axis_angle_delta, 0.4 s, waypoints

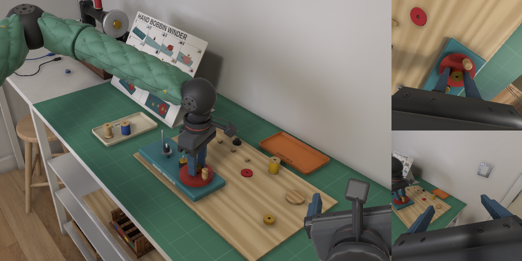R 627 -396 300, 89 42 -17, 45 -78 43, 110. L 714 39 64, -1 0 -100, -97 -23 1, 33. Camera 129 -547 716, 59 60 -54, 71 -70 1

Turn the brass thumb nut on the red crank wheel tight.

right position: 0.0 0.0 0.0; rotation: -0.68 -0.72 0.15 0.1
left position: 0.0 0.0 0.0; rotation: 0.00 -0.01 1.00 26.9; gripper: 1.4
